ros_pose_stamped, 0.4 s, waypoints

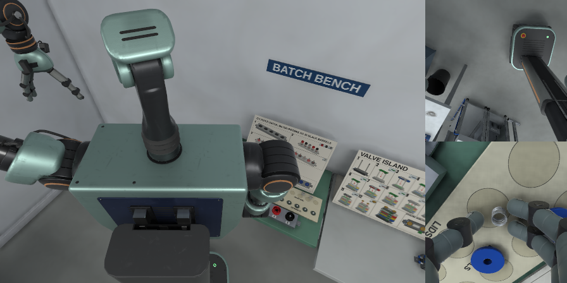R 443 -245 827, 0 0 -100, 95 30 0, 21, tips 0 -20 146, 12 18 147, -12 18 146. L 339 393 1446, 0 0 -100, 0 -100 0, 126, tips 0 75 145, 12 -74 147, -12 -74 147. Base. Camera -235 -92 1882, 66 0 -75, 0 -100 1
right_pose: {position: {x: 0.4432, y: -0.2447, z: 0.8275}, orientation: {x: -0.593, y: -0.805, z: 0.000, w: 0.002}}
right_gripper: {position: 0.0212}
right_thumb: {thumb_x: 0.0000, thumb_y: -0.0200, thumb_z: 0.1457}
right_index: {index_x: 0.0115, index_y: 0.0182, index_z: 0.1467}
right_middle: {middle_x: -0.0115, middle_y: 0.0184, middle_z: 0.1463}
left_pose: {position: {x: 0.3386, y: 0.3926, z: 1.4459}, orientation: {x: 1.000, y: 0.000, z: -0.001, w: 0.001}}
left_gripper: {position: 0.1261}
left_thumb: {thumb_x: 0.0000, thumb_y: 0.0752, thumb_z: 0.1454}
left_index: {index_x: 0.0115, index_y: -0.0741, index_z: 0.1465}
left_middle: {middle_x: -0.0115, middle_y: -0.0741, middle_z: 0.1465}
base: {forward: 0.0000, left: 0.0000, turn_left: 0.000}

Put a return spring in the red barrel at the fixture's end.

right_pose: {position: {x: 0.4432, y: -0.2446, z: 0.8276}, orientation: {x: -0.593, y: -0.805, z: -0.002, w: 0.000}}
right_gripper: {position: 0.0090}
right_thumb: {thumb_x: 0.0000, thumb_y: -0.0127, thumb_z: 0.1457}
right_index: {index_x: 0.0115, index_y: 0.0115, index_z: 0.1468}
right_middle: {middle_x: -0.0115, middle_y: 0.0128, middle_z: 0.1464}
left_pose: {position: {x: 0.3388, y: 0.3920, z: 1.4459}, orientation: {x: 1.000, y: 0.000, z: 0.000, w: 0.001}}
base: {forward: 0.0001, left: 0.0003, turn_left: 0.001}
